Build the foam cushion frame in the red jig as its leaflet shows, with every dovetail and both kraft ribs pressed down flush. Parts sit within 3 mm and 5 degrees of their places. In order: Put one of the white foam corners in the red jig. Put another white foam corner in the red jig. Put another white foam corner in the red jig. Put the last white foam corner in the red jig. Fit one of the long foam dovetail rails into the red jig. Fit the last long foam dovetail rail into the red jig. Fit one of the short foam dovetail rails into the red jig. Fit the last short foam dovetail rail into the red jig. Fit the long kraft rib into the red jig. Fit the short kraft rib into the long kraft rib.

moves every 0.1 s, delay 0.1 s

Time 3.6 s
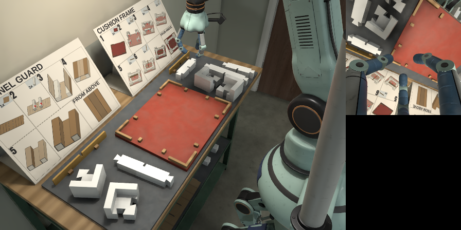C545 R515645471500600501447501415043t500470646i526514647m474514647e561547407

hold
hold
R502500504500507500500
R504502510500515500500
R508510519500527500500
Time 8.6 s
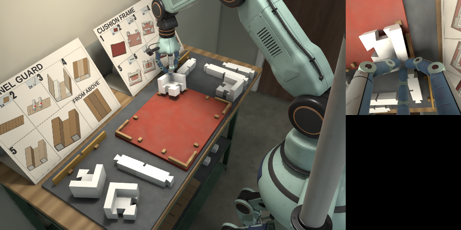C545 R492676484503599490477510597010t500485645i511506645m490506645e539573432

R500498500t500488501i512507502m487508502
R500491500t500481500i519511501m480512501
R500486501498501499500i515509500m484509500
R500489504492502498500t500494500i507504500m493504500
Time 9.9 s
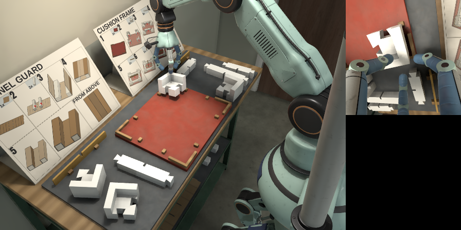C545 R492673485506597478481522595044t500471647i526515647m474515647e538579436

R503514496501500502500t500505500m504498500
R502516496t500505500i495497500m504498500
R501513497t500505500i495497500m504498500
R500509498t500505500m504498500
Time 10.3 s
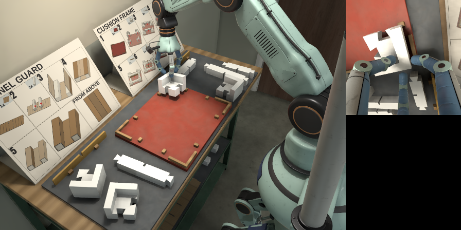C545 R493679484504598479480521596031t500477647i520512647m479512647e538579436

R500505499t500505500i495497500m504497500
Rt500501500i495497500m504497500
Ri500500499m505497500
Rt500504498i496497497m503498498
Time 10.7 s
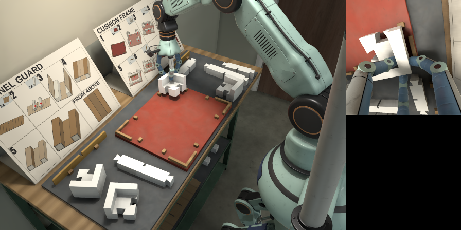C545 R493680484504598479480521596024t500480647i517510647m482510647e537579436

Rt500508497i492495496m507496496
Ri492496497m505497497
Rt500506498
R500498500
R499492500502499501500i494495497m506497497
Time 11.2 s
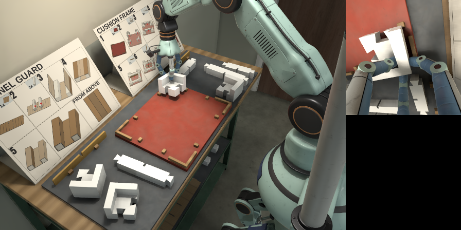C545 R493680484504598479480521596023t500481647i516510647m483510646e537579436

R499487500505498501500
R499485500508497502500
R499489501508497502500i493495497
R499498501505499501500
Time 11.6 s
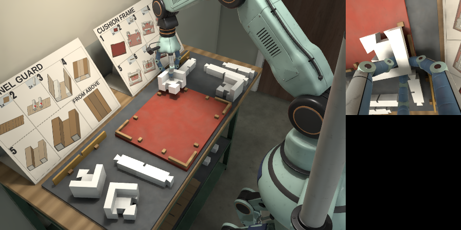C545 R492675484502599489476511596023t500481647i517510647m483510646e539573432

R499505500t500506497m506496497
R500505500
Rt500507497i492494496
hold
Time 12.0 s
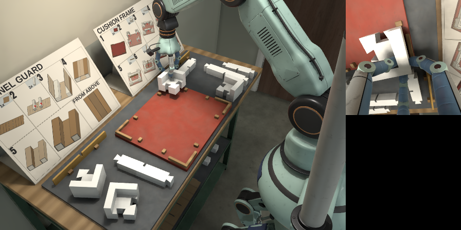C545 R492676484502600490476510597023t500481646i517510647m483510646e539573432

hold
R500502500499500502500m507496497
R500504501
R500505501499500502500m507495497
R500505501500500501500
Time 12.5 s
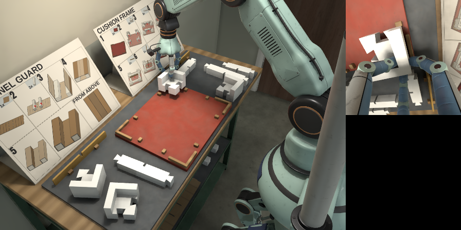C545 R492677484500599489476510596023t500481646i517510647m483510646e539573432

R500504501
R499503501501500500500
R500503500504500501500
R501504498506500502500
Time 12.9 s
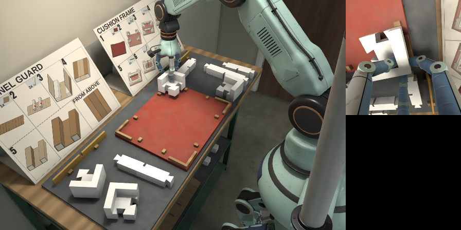C545 R492679485500600491476509597023t500481646i517510647m483510646e539573432

R501505496506500502500
R501505496505500501500
R500503497503500500500
hold
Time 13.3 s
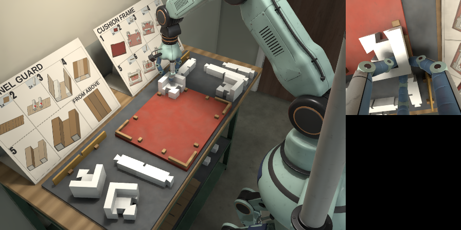C545 R492681483498600499475501597022t500481646i517509647m483510646e540570429

R500500500
hold
Rt500505498i494495497m505497498
R500501500t500502499i498498499m502499499
R500502500t500499500i501501500m499501500
Rt500497500i503502500m497502500
R500500500t500495500i504503500m495502500
R500493500t500489500i509505500m491505500
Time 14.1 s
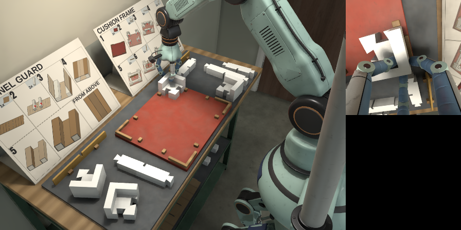C545 R492681483498600499476500597027t500479647i518511647m481511646e540570429

R501484500t500491500i507504500m494503500
R506479500500504500500t500495500
R514480499500510500500
R529487497500520500500
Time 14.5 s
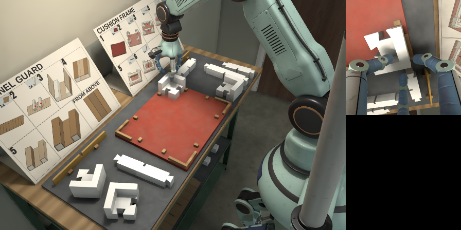C545 R494674483497600499480500598043t500470647i526515647m475514646e543565427

R545496496500530499500
R555499495500537499500
R560500494500541499500
R562500494500543499500
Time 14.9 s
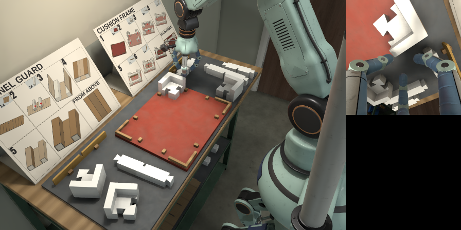C545 R514672481497600501527500596044t500470647i526515647m475514646e554556422

R563499494499543499500
R563499494499543499500
R562500494499542498500
R557500495499540498500
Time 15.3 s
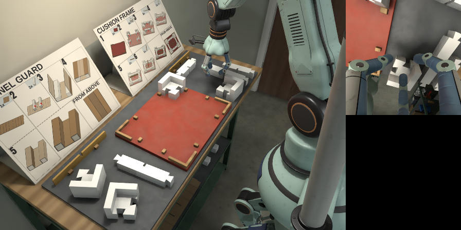C545 R542672478498600501580501560044t500470647i526515647m475514646e565550418

R551500495499536499500
R537502496499525499500
R522504498500514499500
R509509500500506499500
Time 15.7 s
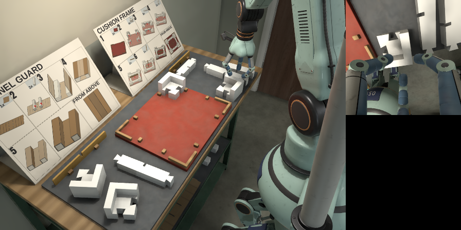C545 R561673476499600501598501518044t500470647i526515647m475514646e570548416

R502513500500502499500
R500510500
hold
hold
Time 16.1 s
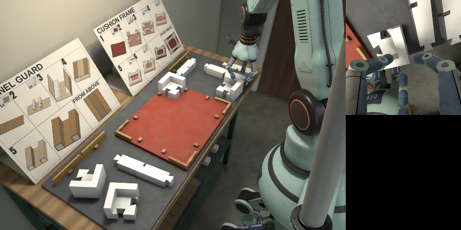C545 R562677476500600501599500514044t500470647i526515647m475514646e570549419

hold
R500508500t500505500i496497500m504498500
R500515499
R500517499t500505500i496497500
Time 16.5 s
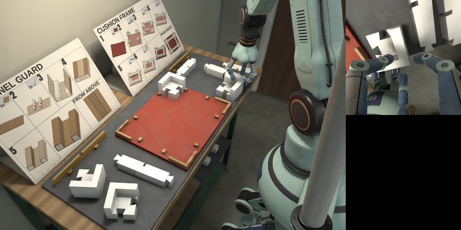C545 R562680476500600501599500514038t500474647i524513647m477513646e569551421

R500515500t500505500i495497500m504498500
R500510500t500505500i495498500m504498500
R500505500t500505500i495498500
Rt500505500i495497500m504498500
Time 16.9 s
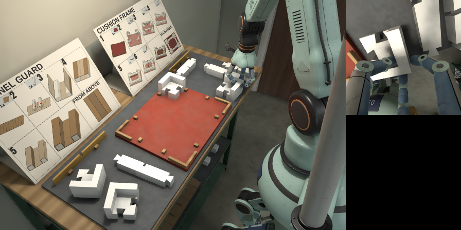C545 R562685476500600501599500514027t500479647i518511647m481511646e568553424

Rt500505500i495497500m504498500
Rt500500499i500499500m501499501
Rt500504498i495497497m503498498
R500501500t500507497i491494495m508495496
Rt500508497
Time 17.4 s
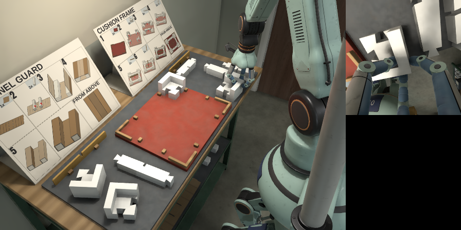C545 R562685476500600501599500514024t500481647i517510647m482510647e568553424

R500499499
R499490498
R496481494500499500500
R487476482499497502500
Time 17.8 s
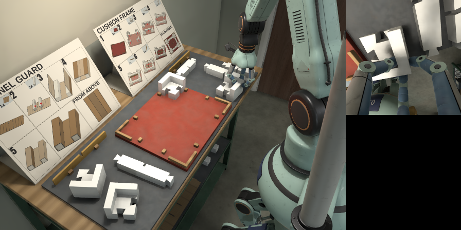C545 R562682475500600501599500514023t500481647i516510647m483510646e569550421

R478476469498496503500
R470485458498495504500
R468495453498494505500
R474500462498495505500
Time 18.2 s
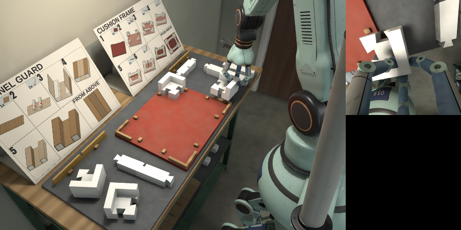C545 R551674461495600499598505521023t500481647i516510647m483510646e569545407

R483501476
R492504489499499502500
R498507497
R500505500
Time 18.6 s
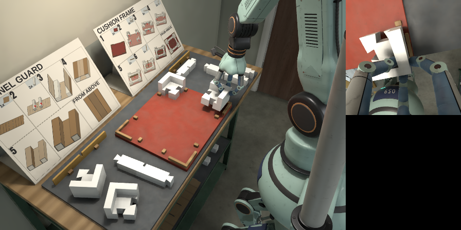C545 R545675451491600498596509525023t500481647i516510647m483510646e568544405

R500502500
hold
hold
R500502500500500501500
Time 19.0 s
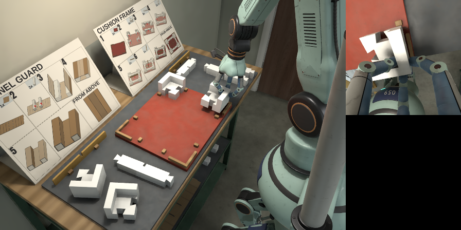C545 R545676451491600498596509524023t500481647i516510647m483510646e568544405

R501505501500499502500
R501506501500499502500
R501505500
R501504500
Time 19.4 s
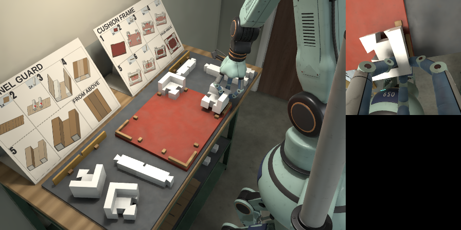C545 R545679452489599497596512525023t500481647i516510647m483510646e568545407

R502503500501500499500
R500503500501500496500
R497504499501500494500
R496505499502500494500
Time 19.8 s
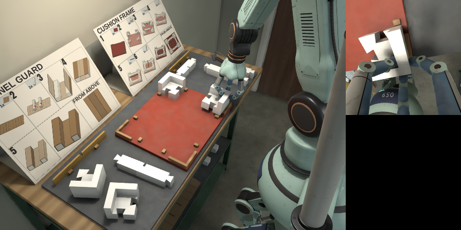C545 R545680451494600498596507525023t500482646i516510647m483510646e566546408

R496505499502500494500
R498504499
hold
hold
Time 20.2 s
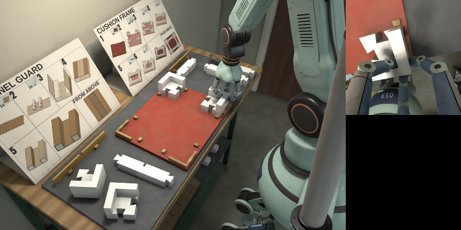C545 R544682451499600500597501525023t500481646i516510647m483510646e564546408

Rt500503498i496497498m504498498
R500502500t500501500i499500500m500500501
Rt500498500i502501500m498501500
R500500500t500496500i504502500m496502500
R500492500t500489500i509505500m491505500
R499484499t500489500i509504500
R496480494500497500500t500493500i506503500m495503500
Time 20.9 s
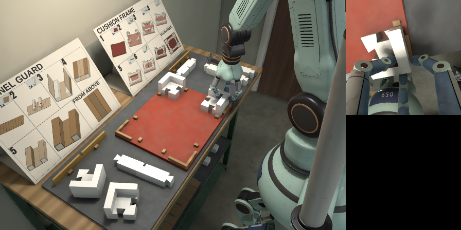C545 R544678451499600500597501525040t500472647i523514647m476514647e566545406

R489480488500493500500t500498500m499501500
R478488477500485500500t500501500
R467496465500478500500
R460500457499474500500
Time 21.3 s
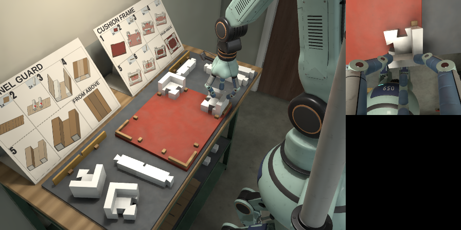C545 R535673442499600501589501545044t500470647i526515647m474515647e568542398

R456500454499472500500
R456500453499471500500
R455500452499471500500
R455501452499471500500
